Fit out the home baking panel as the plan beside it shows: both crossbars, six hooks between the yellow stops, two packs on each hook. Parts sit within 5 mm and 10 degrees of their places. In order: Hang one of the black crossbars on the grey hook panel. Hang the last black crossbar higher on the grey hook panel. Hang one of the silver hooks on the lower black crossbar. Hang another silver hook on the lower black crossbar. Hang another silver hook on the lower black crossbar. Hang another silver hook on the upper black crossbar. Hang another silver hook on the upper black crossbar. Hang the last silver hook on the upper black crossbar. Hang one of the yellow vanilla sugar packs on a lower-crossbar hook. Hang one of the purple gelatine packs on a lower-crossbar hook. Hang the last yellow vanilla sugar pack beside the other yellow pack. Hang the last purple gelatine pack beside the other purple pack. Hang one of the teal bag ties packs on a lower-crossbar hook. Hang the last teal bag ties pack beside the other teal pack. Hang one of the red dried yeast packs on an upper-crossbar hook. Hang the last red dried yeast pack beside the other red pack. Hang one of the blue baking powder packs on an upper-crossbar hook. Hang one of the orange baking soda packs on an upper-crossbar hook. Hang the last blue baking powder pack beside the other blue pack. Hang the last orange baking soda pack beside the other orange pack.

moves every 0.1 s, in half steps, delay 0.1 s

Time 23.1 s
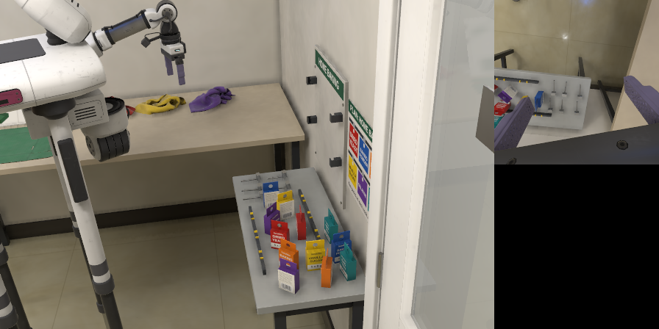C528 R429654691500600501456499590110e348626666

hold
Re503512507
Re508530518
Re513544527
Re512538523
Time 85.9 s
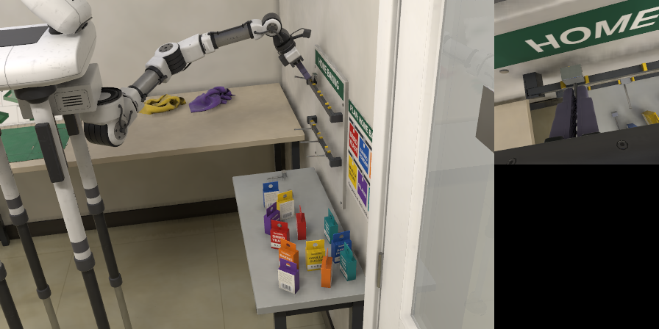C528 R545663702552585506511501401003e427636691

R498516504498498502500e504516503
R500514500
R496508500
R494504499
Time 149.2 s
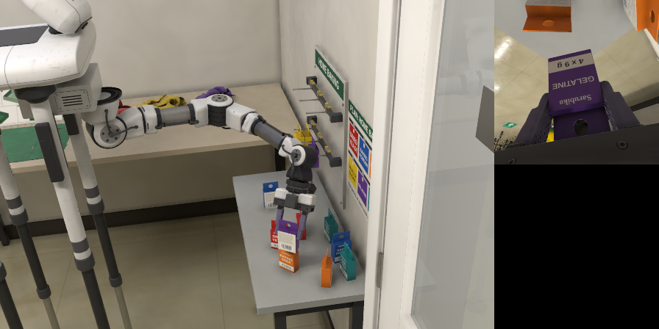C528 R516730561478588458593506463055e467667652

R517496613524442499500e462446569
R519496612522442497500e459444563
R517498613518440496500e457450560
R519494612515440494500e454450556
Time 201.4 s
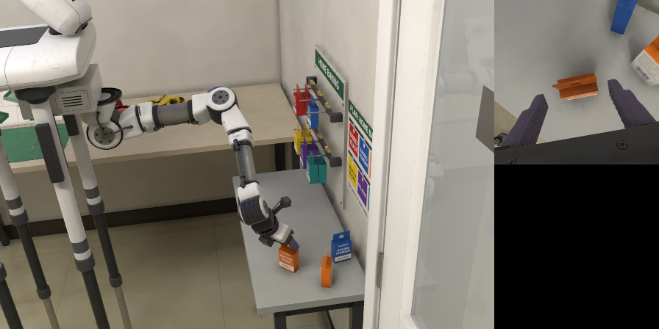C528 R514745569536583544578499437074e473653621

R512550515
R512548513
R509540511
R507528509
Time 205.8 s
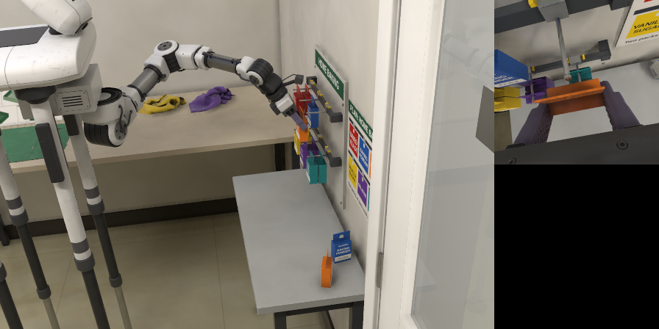C528 R535683646556583507512500401055e426634691

R537502504
R539502505502500498500
R545502505e528506483
R547502504e532506480
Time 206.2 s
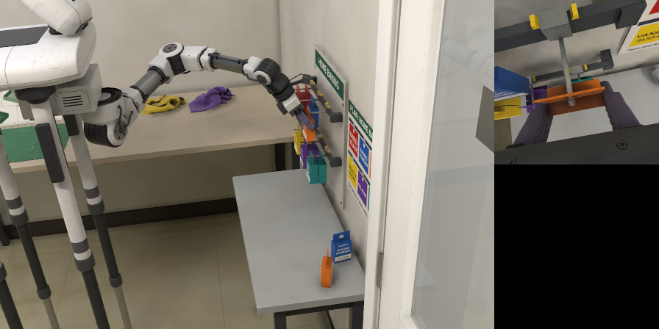C528 R542684647556582507512500401055e430636689

R543504503e530508480
R532508502
R518506502
hold
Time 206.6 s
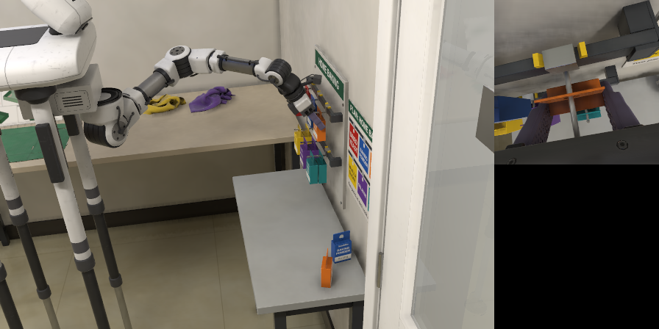C528 R550685647556582507512501401055e436637685

hold
hold
R500500500500500500519
hold
hold
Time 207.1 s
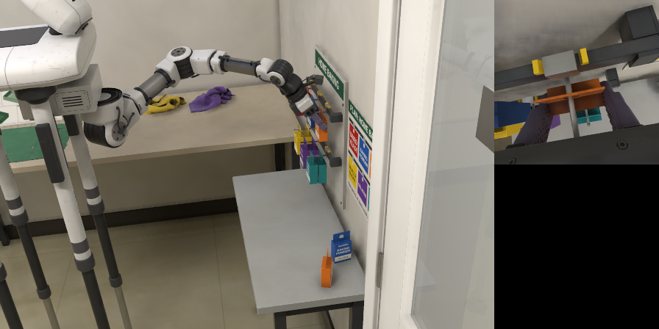C528 R551685648557582507512501401055e437638685

hold
hold
hold
hold
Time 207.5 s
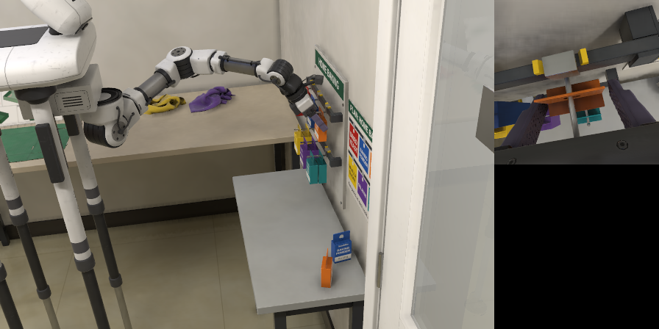C528 R551685648557582507512501401074e437638685

hold
R478496499
R457496493498498500500
R447502478492490503500
R451518460483482506500e489494507
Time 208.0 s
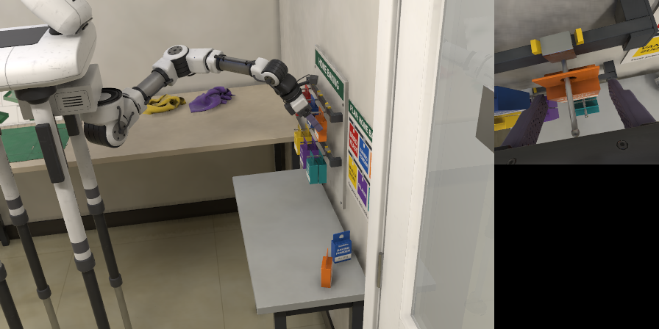C528 R546684647557582507513500401074e434637687

R462538434471470511500e513504492
R474554416464458516500e534520482
R481564406460450519500e549532472
R485568405460448519500e553538468
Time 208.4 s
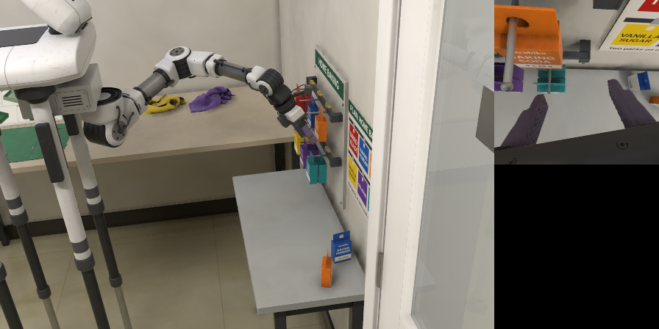C528 R539693632549587502537481409074e436638686

R493570406462446521500e556542461
R501572409462444523500e559548455
R512574414465442524500e558548449
R523576419467442526500e559556441
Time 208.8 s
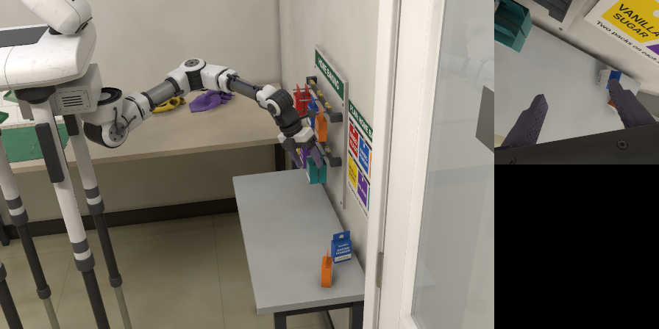C528 R538708613536593493572467438074e447647678

R533578424469444526500e557560435
R542578429471444526500e556564427
R546578432473444527500e551560421
R546578432477444529500
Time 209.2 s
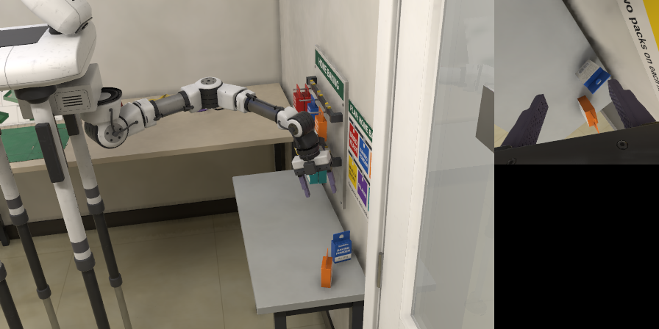C528 R546724598523596484595474480074e459659665

R545576434479446529500
R543568438481450526500
R533554454486460522500
R524538467492472515500
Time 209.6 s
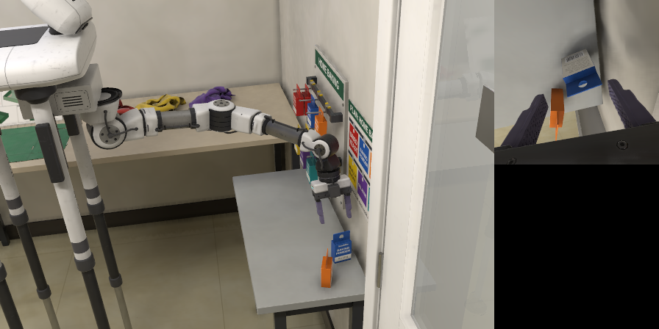C528 R555739585510596475598495519074e469671645

R514518484497484506500
R505506495498494502500
hold
hold
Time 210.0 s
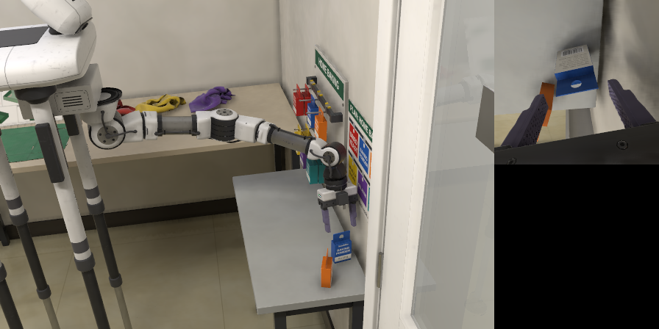C528 R557743581508596474596500529074e471675635

R500514498
R502530496
R501542492500502500500
R503546492e499516478
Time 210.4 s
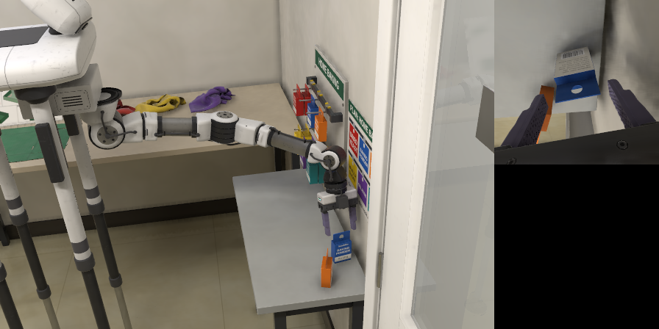C528 R557747581507596473596501528074e471677634

R501550494
R503546494
R501538494
R502528496
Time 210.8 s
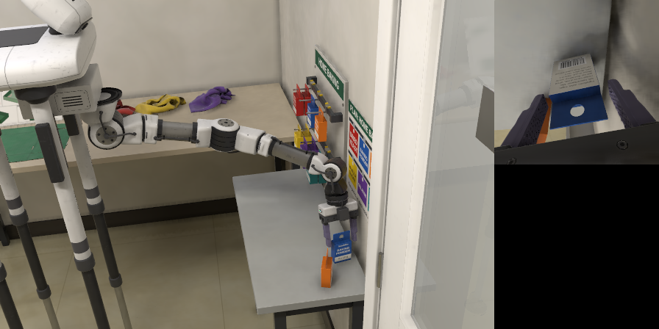C528 R558757579507596473596501528074e471681629

R502516498
hold
hold
R500500500500500498479
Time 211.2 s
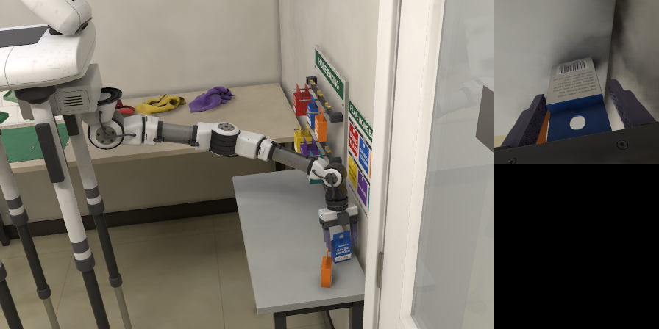C528 R558760579507596473596501528074e471683627

hold
hold
hold
hold
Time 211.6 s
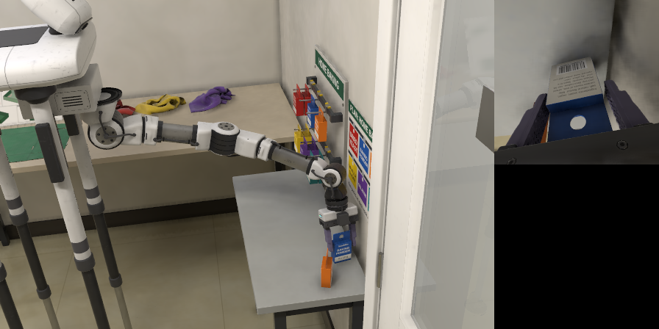C528 R558760579508596473596500528066e471683628

hold
hold
R500500500500500500497
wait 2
R498480502
R495460505502504500500
R480454515504518500500
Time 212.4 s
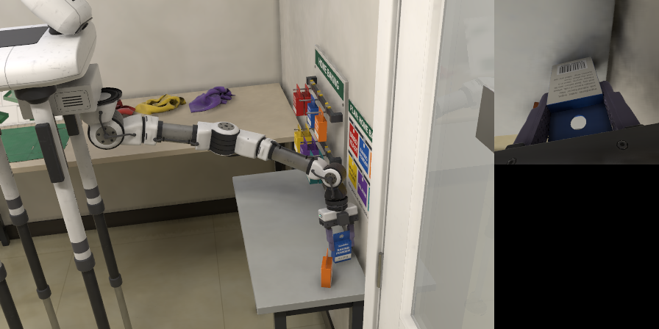C528 R558759579508596473596500528055e471683628

R461462525506534499500
R436472542510552499500e487474580
R418476554512568499500e481470591
R406480559510576499500e473476594
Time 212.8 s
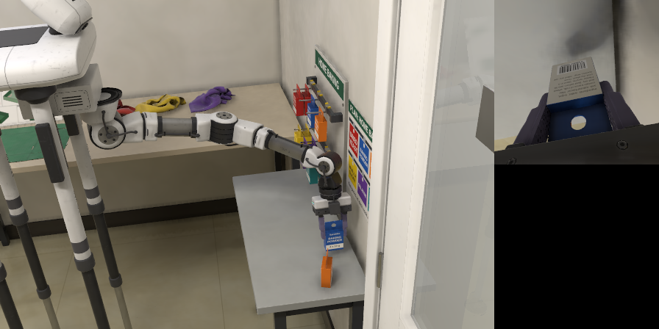C528 R550750584503597477600498506055e469678641

R407480561508578501500e468482586
R409484565506582503500e467484576
R414488573503584506500e468486568
R425496581501584508500e467492560
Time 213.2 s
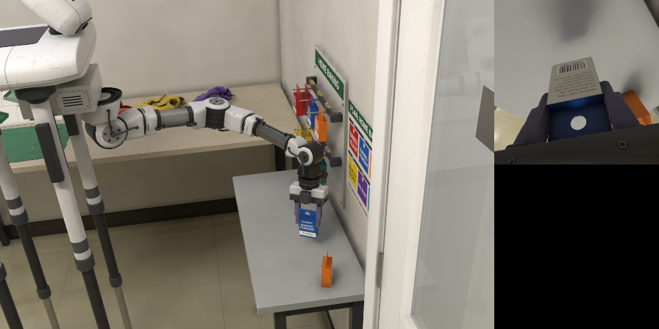C528 R531746596493599484588498452055e463673659

R440506592499584510500e471498548
R455516598497582510500e474502539
R467524599495576511500e476508533
R478524583495562511500e483508522
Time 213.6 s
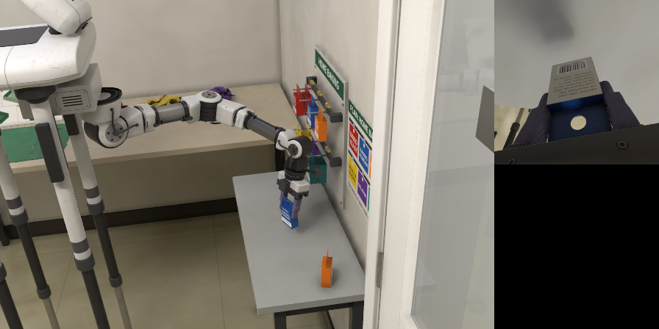C528 R518747614480598492546502411055e456672670

R485526564495548509500
R492534537496528504500
R496542515498512502500
R498540502
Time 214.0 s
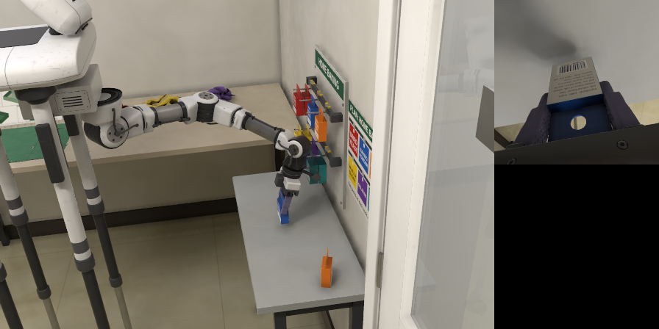C528 R514753628473596497512500401055e453675673

R500530500
R502514500
hold
hold
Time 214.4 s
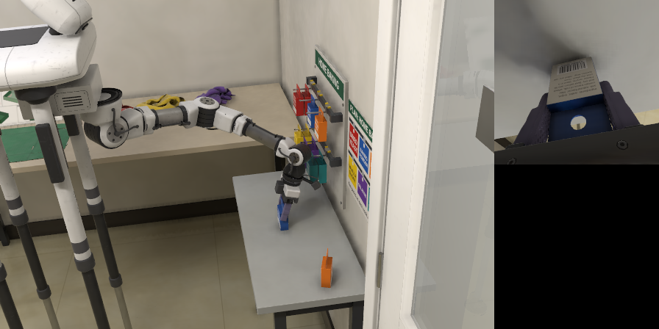C528 R514759629472596497511500401055e453679672

R500500500
R500500500500500500519
hold
hold
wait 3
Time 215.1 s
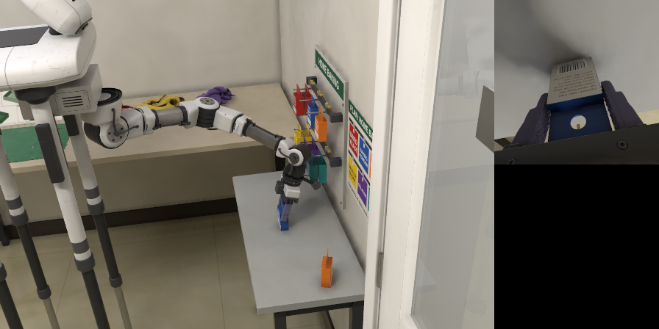C528 R514759628473596497511500401066e453679672

hold
hold
R500502502502500486500
R502502502503500471500e472484538
R500502502503500461500
